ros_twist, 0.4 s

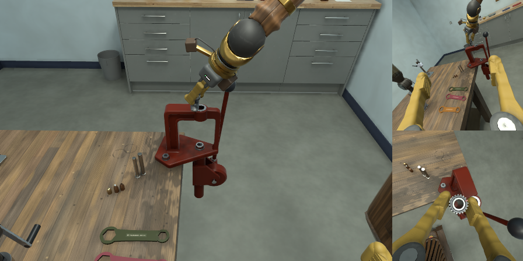R 512 -398 252, 49 -31 -82, -55 -84 -1, 26. L 378 90 365, 39 -92 -7, -91 -37 -19, 100. Camera 502 197 620, 1 -77 -63, -100 -2 0

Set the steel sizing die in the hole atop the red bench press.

right_twist: {linear: {x: -0.068, y: -0.051, z: -0.009}, angular: {x: 0.01, y: 0.01, z: -0.10}}
right_gripper: {position: 0.000}
left_twist: {linear: {x: 0.000, y: 0.000, z: 0.000}, angular: {x: 0.00, y: 0.00, z: 0.00}}
left_gripper: {position: 0.100}
